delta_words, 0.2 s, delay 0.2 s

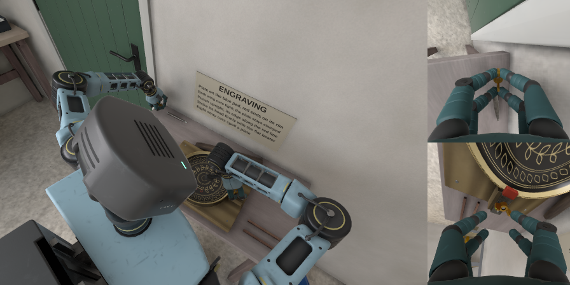R 192 722 352, 46 89 -1, 4 0 100, 37, tips 18 -27 131, 19 27 131, -19 26 131, -19 -26 131. L -173 810 850, 22 91 34, 51 -41 76, 0, tips 19 7 130, 19 -8 131, -19 -7 130, -19 5 130. Base. Camera 855, 10 79 61, 99 -13 0

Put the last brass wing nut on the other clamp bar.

R right 0 tipaway 0 close 1t500500500i500500500m500500500r500500500 L right 30 up 37 near 102 tipnear 2 cw 16 tipleft 7t500485492i500525485m500522487r500479487
